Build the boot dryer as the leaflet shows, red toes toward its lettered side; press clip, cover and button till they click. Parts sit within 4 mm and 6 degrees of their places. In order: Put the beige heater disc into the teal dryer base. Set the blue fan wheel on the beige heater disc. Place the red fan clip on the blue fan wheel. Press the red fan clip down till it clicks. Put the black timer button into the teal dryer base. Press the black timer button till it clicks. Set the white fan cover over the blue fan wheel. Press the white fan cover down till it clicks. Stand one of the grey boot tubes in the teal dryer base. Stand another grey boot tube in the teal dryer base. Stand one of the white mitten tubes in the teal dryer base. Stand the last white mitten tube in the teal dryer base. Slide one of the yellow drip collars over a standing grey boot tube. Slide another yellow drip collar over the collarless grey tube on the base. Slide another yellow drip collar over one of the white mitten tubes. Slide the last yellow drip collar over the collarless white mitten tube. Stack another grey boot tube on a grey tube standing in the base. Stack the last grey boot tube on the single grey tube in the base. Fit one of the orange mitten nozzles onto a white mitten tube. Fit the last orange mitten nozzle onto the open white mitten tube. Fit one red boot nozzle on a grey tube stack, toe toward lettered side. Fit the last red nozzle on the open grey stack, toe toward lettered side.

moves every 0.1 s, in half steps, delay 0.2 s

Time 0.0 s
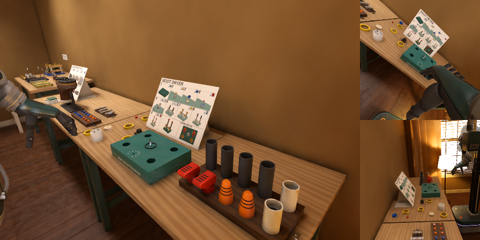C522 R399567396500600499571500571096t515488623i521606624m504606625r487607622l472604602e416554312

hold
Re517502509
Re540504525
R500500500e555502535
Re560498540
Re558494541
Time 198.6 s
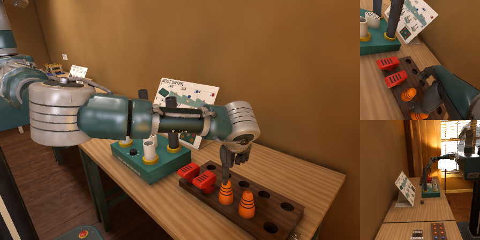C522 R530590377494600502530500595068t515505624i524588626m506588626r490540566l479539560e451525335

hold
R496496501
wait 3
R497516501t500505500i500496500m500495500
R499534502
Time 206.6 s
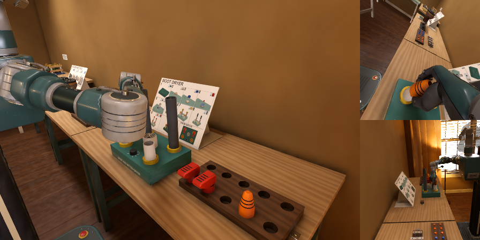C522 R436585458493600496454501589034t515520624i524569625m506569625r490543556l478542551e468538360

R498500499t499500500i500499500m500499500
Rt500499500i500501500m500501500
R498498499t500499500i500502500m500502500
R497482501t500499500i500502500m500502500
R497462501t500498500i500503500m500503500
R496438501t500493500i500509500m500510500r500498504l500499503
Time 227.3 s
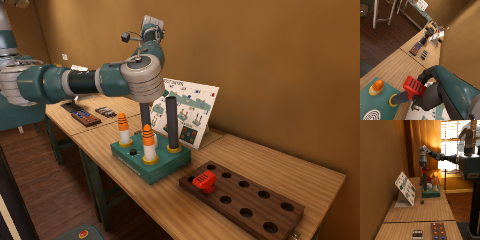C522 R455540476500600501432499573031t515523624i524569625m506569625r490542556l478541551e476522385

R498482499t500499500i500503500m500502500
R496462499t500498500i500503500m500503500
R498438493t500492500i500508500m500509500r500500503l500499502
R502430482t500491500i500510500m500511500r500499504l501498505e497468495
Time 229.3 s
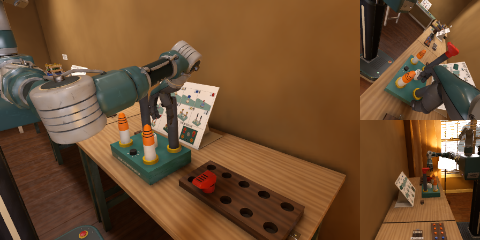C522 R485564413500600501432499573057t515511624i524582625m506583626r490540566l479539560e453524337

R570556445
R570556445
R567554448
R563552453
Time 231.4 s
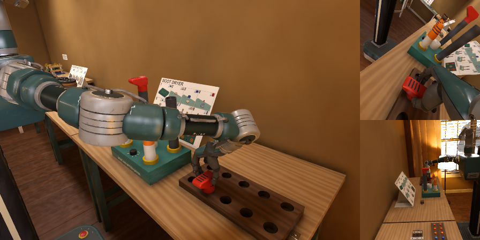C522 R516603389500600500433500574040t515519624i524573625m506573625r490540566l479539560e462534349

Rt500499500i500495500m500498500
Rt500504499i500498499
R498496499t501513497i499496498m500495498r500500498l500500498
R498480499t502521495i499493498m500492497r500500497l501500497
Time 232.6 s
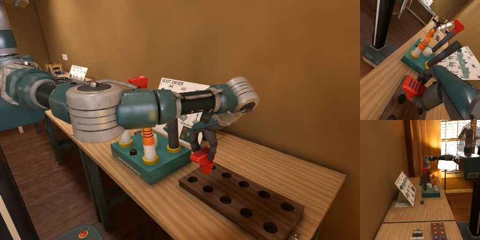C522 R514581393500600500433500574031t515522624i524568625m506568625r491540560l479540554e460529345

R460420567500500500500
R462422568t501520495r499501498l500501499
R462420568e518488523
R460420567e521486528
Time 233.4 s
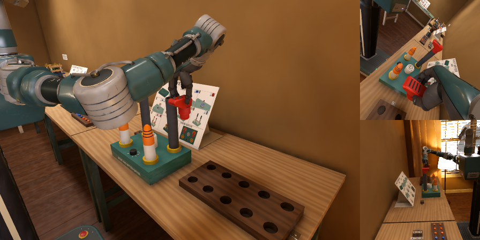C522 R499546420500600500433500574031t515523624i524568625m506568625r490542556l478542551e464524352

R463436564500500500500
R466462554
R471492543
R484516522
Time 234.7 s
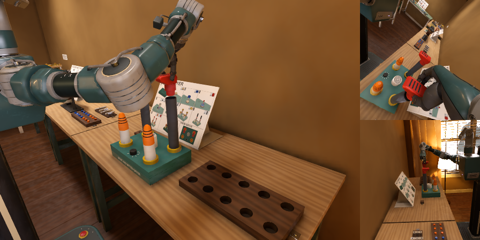C522 R488533441500600500433500574031t515523624i524568625m506568625r490543556l478542551e470521364

R496508501
R496510499
R498510499
R497508501
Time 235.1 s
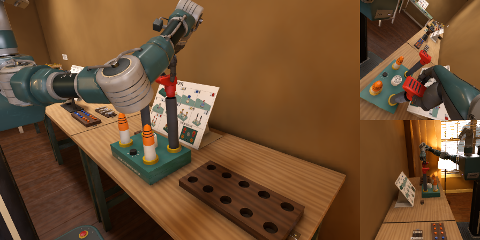C522 R488534441501600500433500574031t515523624i524568625m506568625r490543556l478542551e470521364

R496508501
R496508501
R498508499
R497508501
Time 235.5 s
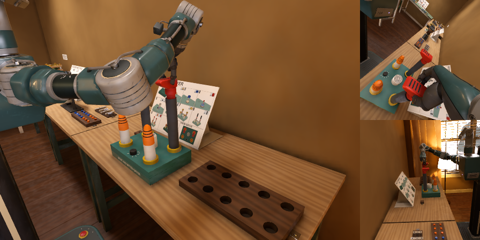C522 R488537441501600500433501574031t515523624i524568625m506568625r490543556l478542551e470522363

R496510501
R496510501
R496508499
hold
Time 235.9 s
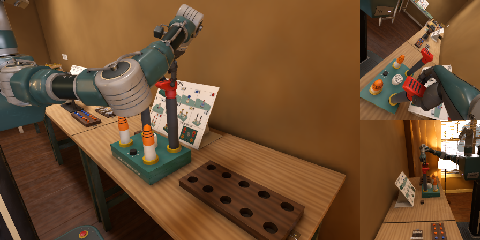C522 R488539441501600500433500574031t515523624i524568625m506568625r490543556l478542551e469523362

R497500501t500519495
hold
hold
Rt501515497i499493498m500493497
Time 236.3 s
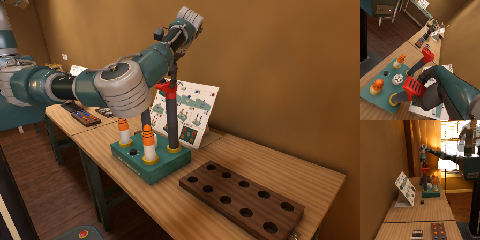C522 R488540441501600500433500574031t515523624i524568625m506568625r490543556l478542551e469523362

R496500499t500505499i500498499m500497499
Rt500499500i500501500m500501500
R497496501t500499500i500501500m500501500
R497482501t500499500i500502500m500502500
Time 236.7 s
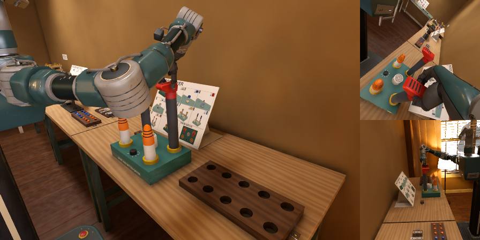C522 R488540441501600500433500574032t514522624i524569625m506569625r490543556l478542551e469523362

R499464497t500498500i500502500m500502500
R502448486501508498500t500495500i500506500m500506500r500499501l500499501
R511446472500516500500t501490500i500511500m500511500r500499502l501497503
R521460454500526500500i500511500m500510500r500498506l501497504
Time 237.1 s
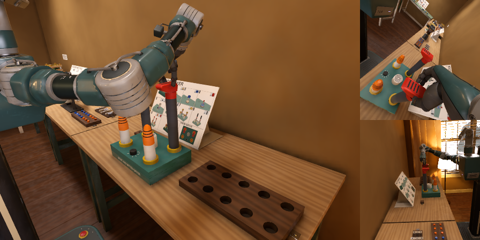C522 R488535441501600500433500574037t514519624i524571625m506572625r490543556l478542551e470522363

R526478443500532500500r500499504l501499505e475492452
R528490438500534500500l500500503
R526496443500532500500r500498503l500500502
R523498453500528500500r500498503l500500502
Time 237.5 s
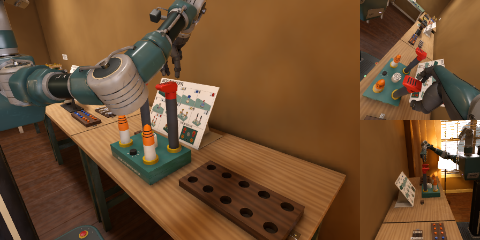C522 R493528432501600500447500585057t515511624i524583625m506582626r490541561l479539555e467520357

R518498462500524500500r500499503
R514498471499518497500r500500502l500500502
R509500480499512497500
Rr500501501
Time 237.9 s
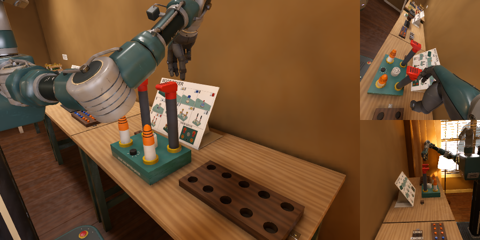C522 R499528420501600500468500595058t515510624i524583625m506583626r490539564l478539558e462521348

R499498497r500501501
hold
hold
R496500501
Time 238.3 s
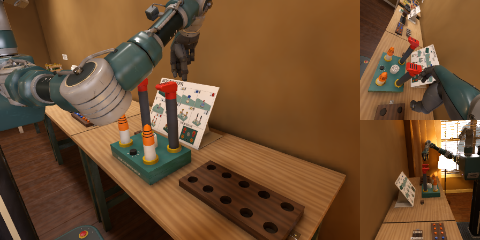C522 R500528418501600500471501596058t515510624i524583625m506583626r490540565l478539559e461521347

hold
hold
hold
hold
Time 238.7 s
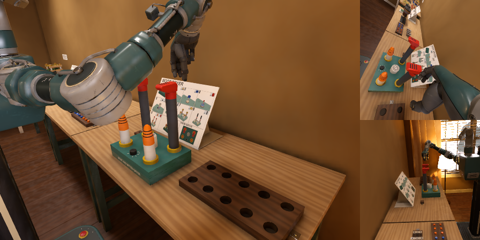C522 R500528418501600500471501596058t515510624i524583625m506583626r490540566l478539559e461521347

hold
hold
hold
hold
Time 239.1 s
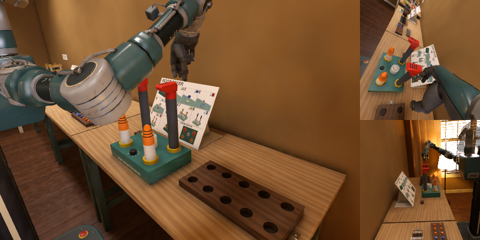C522 R500528418501600500471501596058t515510624i524583625m506583626r490540566l478539559e461521347

done
